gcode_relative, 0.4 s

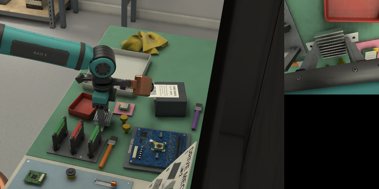R 625 246 35, 0 0 -100, -14 99 0, 56. Camera 1078 -896 1056, -21 77 -60, 96 29 3

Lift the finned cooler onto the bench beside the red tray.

G91 G1 X-0.3 Y0.5 Z-5.2 A0.0 B0.0 C0.0 S45.4
